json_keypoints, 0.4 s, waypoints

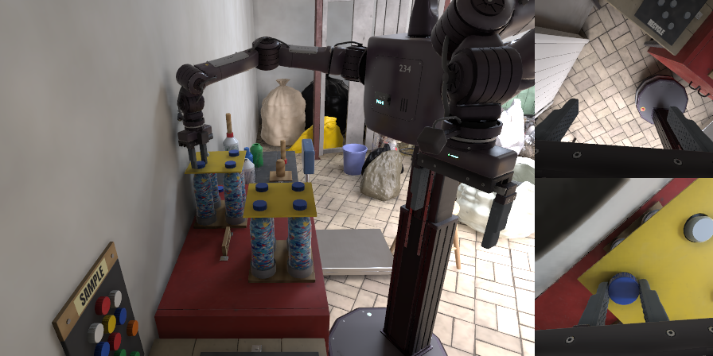R 592 -389 1141, 0 0 -100, -91 -42 1, 36. L 456 428 1308, 0 0 -100, 0 -100 0, 110. Base. Camera 903 698 1602, -42 -80 -43, -88 48 -4
{"right": {"points": [592.7, -389.0, 1260.9, 617.4, -377.5, 1140.8, 566.9, -401.2, 1141.1]}, "left": {"points": [455.9, 428.0, 1428.4, 455.6, 362.8, 1308.5, 455.7, 492.8, 1308.3]}, "base": [0.0, 0.0, 0.000]}

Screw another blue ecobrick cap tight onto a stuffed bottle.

{"right": {"points": [592.0, -390.2, 1260.8, 622.3, -376.2, 1140.7, 560.9, -404.9, 1141.0]}, "left": {"points": [455.9, 427.3, 1428.7, 455.7, 362.2, 1308.8, 455.7, 492.2, 1308.6]}, "base": [0.0, -0.1, 0.000]}
